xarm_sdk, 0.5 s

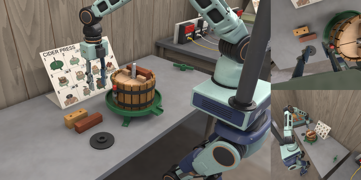R 434 363 210, 0 -1 -100, 3 -100 1, 52. Base. Camera -310 859 671, 63 -61 -49, -69 -72 1
arm.set_servo_cartesian([434.3, 363.4, 209.6, 179.2, 0.1, 1.8])
arm.set_gripper_position(322)
base.move(0.0, 0.0, 0.0)

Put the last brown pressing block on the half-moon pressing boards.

arm.set_servo_cartesian([447.3, 416.2, 92.3, 179.9, 0.2, 2.3])
base.move(0.0, 0.2, 0.0)
